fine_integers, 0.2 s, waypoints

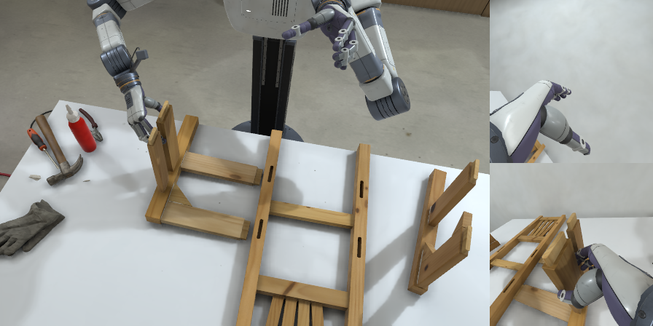R 499 -216 1015, -1 71 -70, 100 1 0, 63, tips 17 14 125, 21 93 127, 5 92 126, -13 87 121, -27 88 109. L 528 146 1404, 84 -54 5, -51 -82 -27, 96, tips 15 12 123, 21 -106 124, 4 -106 125, -13 -107 122, -28 -104 102. Base. Camera 1133 150 1887, -54 -12 -83, -22 98 0
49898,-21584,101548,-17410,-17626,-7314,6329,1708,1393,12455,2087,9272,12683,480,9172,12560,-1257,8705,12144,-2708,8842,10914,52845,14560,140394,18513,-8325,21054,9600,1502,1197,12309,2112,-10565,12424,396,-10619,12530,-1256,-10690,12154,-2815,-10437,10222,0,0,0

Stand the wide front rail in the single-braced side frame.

50028,-22170,102148,-17461,-17561,-7233,9064,1593,-547,12313,2083,10473,12419,430,10069,12559,-1258,9364,12145,-2716,9423,10705,53171,17705,139394,20501,-11727,19036,9600,1501,1195,12310,2112,-10563,12425,396,-10616,12531,-1257,-10692,12153,-2815,-10436,10223,0,-21,2
